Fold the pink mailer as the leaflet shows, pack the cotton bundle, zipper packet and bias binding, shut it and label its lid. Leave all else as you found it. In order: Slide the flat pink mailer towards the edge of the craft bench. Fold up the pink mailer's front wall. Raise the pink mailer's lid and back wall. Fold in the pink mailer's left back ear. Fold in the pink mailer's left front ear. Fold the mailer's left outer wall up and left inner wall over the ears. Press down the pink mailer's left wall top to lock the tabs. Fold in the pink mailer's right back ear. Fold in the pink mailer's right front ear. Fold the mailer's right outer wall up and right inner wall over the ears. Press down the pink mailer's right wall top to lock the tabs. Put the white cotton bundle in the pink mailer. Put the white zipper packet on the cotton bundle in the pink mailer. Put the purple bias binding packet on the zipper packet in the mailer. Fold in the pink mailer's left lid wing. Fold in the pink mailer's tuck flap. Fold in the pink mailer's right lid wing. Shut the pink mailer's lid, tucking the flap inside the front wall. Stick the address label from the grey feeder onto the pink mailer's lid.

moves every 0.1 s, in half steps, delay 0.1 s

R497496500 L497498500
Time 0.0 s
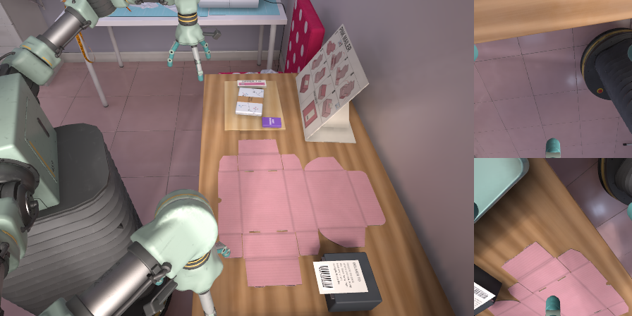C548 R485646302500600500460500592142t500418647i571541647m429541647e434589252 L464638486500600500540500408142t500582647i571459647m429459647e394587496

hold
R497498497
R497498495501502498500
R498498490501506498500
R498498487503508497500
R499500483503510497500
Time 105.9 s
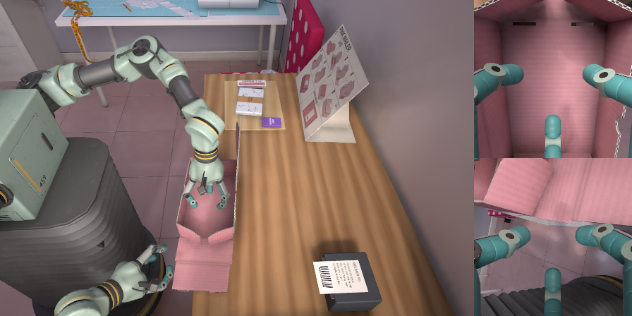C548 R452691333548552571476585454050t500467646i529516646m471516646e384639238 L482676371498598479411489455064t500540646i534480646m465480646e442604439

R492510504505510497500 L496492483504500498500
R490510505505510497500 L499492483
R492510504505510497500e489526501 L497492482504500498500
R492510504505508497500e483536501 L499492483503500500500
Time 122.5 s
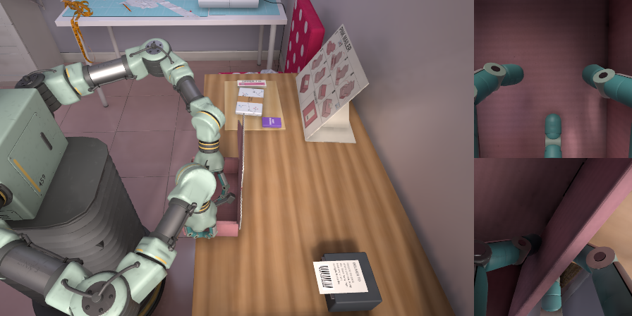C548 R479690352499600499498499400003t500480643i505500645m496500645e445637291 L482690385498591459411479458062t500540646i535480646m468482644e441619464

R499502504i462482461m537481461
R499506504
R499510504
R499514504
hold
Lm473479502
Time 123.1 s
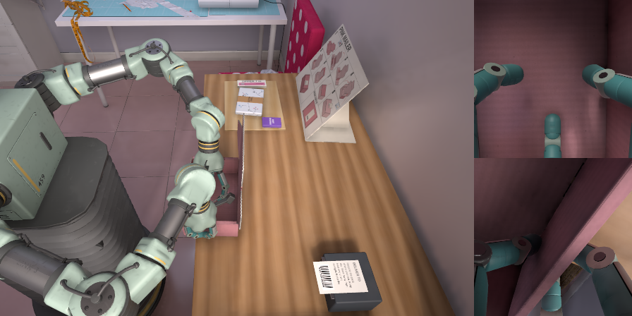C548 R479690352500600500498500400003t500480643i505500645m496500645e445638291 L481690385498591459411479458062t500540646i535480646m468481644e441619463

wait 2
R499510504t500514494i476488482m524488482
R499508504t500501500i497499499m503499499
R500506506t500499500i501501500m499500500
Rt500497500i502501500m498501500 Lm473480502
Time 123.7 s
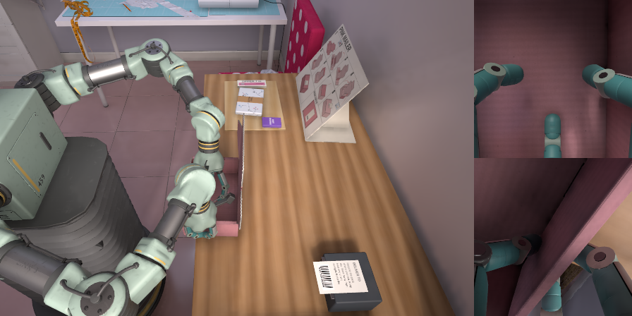C548 R479690352500600500498500400004t500480643i505500646m495500646e445638291 L481690385498591459411479458062t500540646i535480646m468481644e441619463

R499502504t500496500i502501499m498501499
R499496504t500493501i506503499m493503499
Rt500492502i515509500m485509500
Rt500495502i516511500m483511500
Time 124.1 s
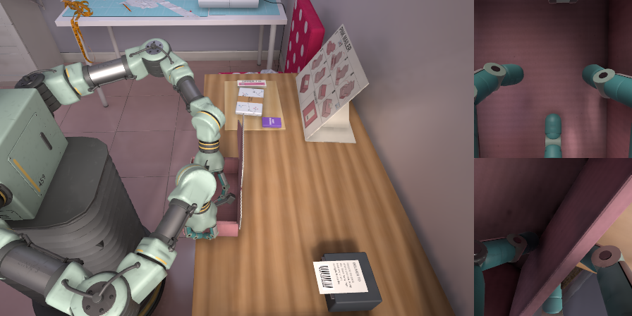C548 R479691352499600500498500400012t500475644i508503645m492503646e445638291 L482690385498591459411479458062t500540646i535480646m468482644e441619463

Rt500499502i511508501m488508501 Lm474479503
Rt500503501i503503501m497503501
Rt500505501i499500501
Rt500506501
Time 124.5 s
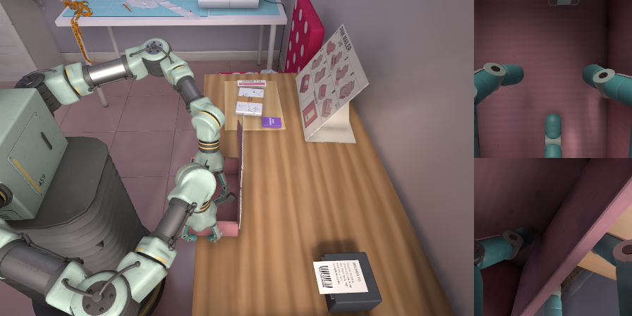C548 R479691352500600500498500400037t500471646i522512646m477512646e446638291 L482690385498591459411479458061t500540646i535480646m469482645e441619464

Rt500504500 Lm473479502
Rt500502500
hold
R500500500 Lm472478502
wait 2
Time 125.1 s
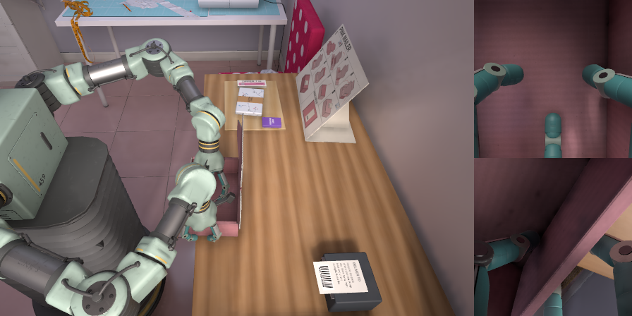C548 R479691352500600500498500400031t500477647i520512647m479512647e445638291 L482690385498591459411479458061t500540646i535480646m469482645e441619464

R503488503t500497500i502501500m498501500
R503472503498502499500
R503450503
R500436503i501501500m499501500 Lm471478501
R500426503
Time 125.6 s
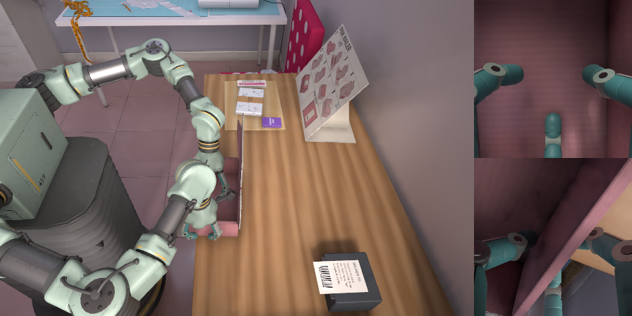C548 R479687352500600499497499400035t500474647i522513647m478512647e446635292 L482690385498591459411479458061t500540646i535480646m469482645e441619464

R500428506 Lm471477501
R507448516
R508474528
R508500525
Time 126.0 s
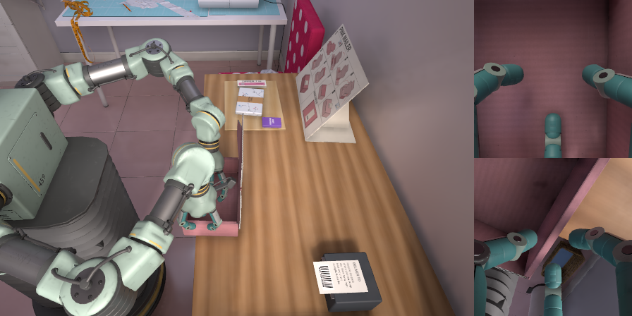C548 R479675353500600499497499400036t500474647i522513647m477513647e446626293 L482690385498591459411479458061t500540646i535480646m468482645e441619464

R506514515
R503524505 Lm471477501
R500526503
Lm470477501
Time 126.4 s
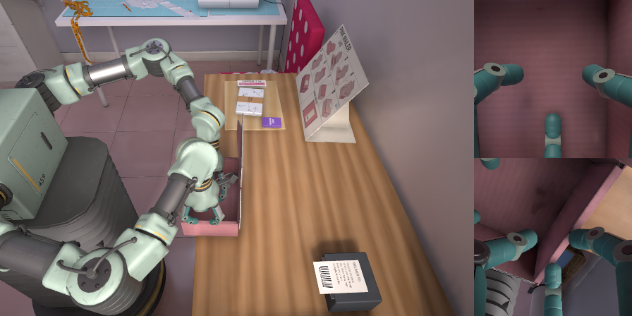C548 R481675357500600499497499400036t500474647i522513646m477513646e447626297 L481690385498591459411479458061t500540646i535480646m468482645e441619463

R500522500 Lm470478501
hold
Rm500501502
Ri500501502
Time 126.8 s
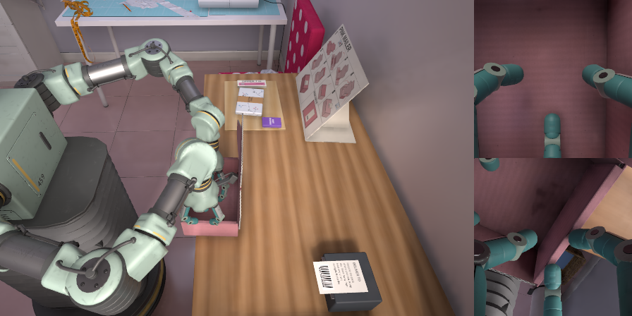C548 R481675357501600499497499400036t500474647i523513646m477513645e447627297 L481690385498591459411479458062t500540646i535480646m469481645e441619463

R500518500502500501500t500495500i505504502m495504502 L500522503
R498506499t500486500i514509502m486509502e500512497 L500502503
R497492495i517511501m484511502e498504493 L499476504m469479501
R483476483i519511501m482511502e493492481 L497436510
R465462476500502500500i512507500e486482467 L491404516497498500500
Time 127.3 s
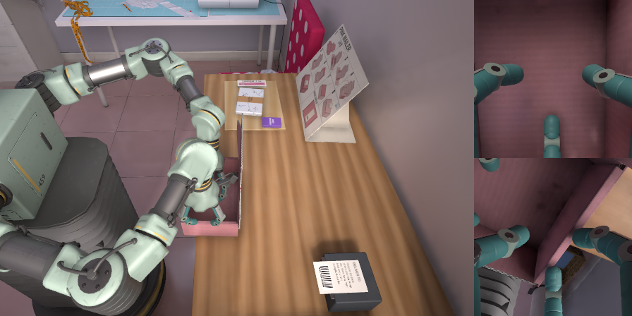C548 R481675357500600499497499400046t500466647i525515646m474515646e447627296 L481689385498591459411479459064t500540646i535480646m465479646e441618464

R445458488501510493500i501500500m499500499e488488471 L479390524500490503500m502502500
R433468511500520487500i496497500m504497499 L466402540504478508500m520515501
R427484546501534480500i495496500m505496499 L450436565510456519500m524517500
R425498573504546474500 L436470588514438527500m518513499
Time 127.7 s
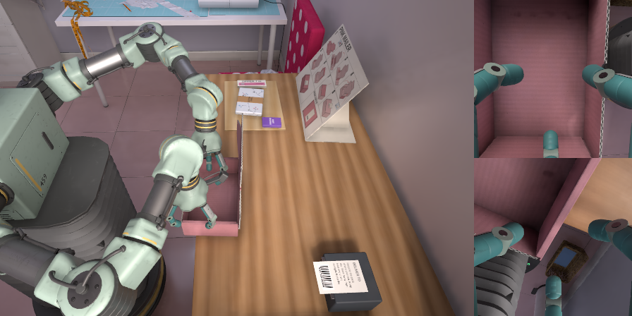C548 R473669354504600500491500400070t500460647i538522647m462522647e445625291 L479671390498591459415477453079t500540646i535480646m447467648e436607469

R423504592506552471500 L426490600517426530500
R424508593509552471500e527508583 L422496602518422528500
R436520585508544475500i499500500e523494587 L420494600518420525500
R454534573507534482500e518492578 L422494599518418525500
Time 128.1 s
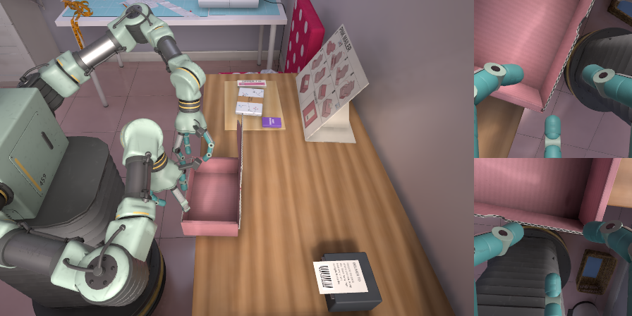C548 R460670369521598499462507408065t500460647i535520647m465520646e449627301 L467668407498594467447471420064t500540646i535480646m465479647e426599482

R480554561505520491500e513506566 L422494599518418523500
R501566551504508495500 L423494597519418521500
R518558531 L422494599519418518500
R527536515500498500500 L423494597517418517500
